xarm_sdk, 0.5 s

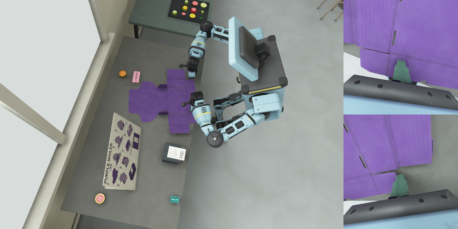R 435 -170 24, 0 -1 -100, 1 -100 1, 0. L 434 108 15, 0 1 -100, 1 -100 -1, 0. Base. Camera 738 754 1464, -10 -38 -92, -100 3 9
right.set_servo_cartesian([435.3, -170.4, 24.3, 179.6, 0.0, 0.8])
right.set_gripper_position(0)
left.set_servo_cartesian([434.4, 107.9, 14.9, -179.7, -0.2, 0.7])
left.set_gripper_position(0)
base.move(0.0, 0.0, 0.0)

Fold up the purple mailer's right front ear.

right.set_servo_cartesian([435.3, -154.3, 55.3, 180.1, -0.1, 0.9])
right.set_gripper_position(2)
left.set_servo_cartesian([434.2, 109.0, 9.9, -179.6, 0.0, 0.8])
left.set_gripper_position(3)
base.move(0.0, 0.1, 0.0)
